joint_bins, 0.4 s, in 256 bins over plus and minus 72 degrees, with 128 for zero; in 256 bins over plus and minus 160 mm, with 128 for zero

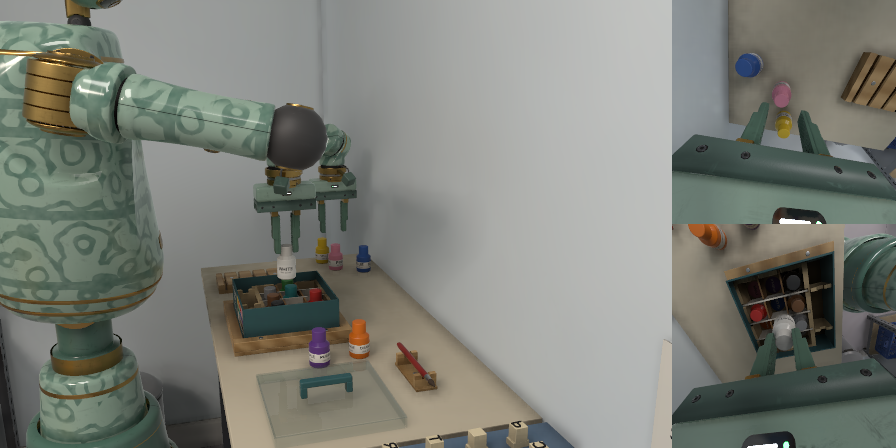R joints 83 18 -94 107 -135 104 -33, 381 -27 966, 0 0 -100, -100 0 0, 23. L joints 64 36 -63 67 98 -106 -31, 557 305 910, 0 0 -100, -100 0 0, 42. Torso joints 388. Base. Camera 181 -1192 1299, 24 94 -24, 97 -25 -2

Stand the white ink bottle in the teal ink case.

121 109 125 118 121 128 138 41 128 128 128 128 128 128 128 96 129 128 128 128
